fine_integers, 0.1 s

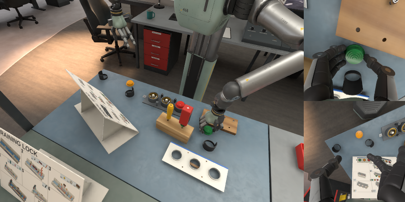R 442 -276 317, 0 0 -100, 0 100 0, 65, tips 0 -42 145, 23 102 129, 0 40 147, -23 102 129. L 387 377 21, 1 -1 -100, -54 84 -1, 45, tips 0 32 145, 23 -29 147, 0 -30 147, -23 -29 147. Base. Camera 965 475 759, -50 -46 -73, -69 72 2
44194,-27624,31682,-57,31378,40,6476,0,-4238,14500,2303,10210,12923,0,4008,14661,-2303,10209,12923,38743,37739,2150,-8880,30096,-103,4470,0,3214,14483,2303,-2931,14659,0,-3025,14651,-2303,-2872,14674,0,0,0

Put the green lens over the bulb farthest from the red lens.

44174,-27623,31690,-58,31376,52,6468,0,-4193,14498,2303,10240,12896,0,3999,14628,-2303,10239,12897,38748,37754,2142,-8881,30096,-101,4343,0,3221,14484,2303,-2433,14659,0,-3035,14652,-2303,-2374,14673,-11,-4,-3
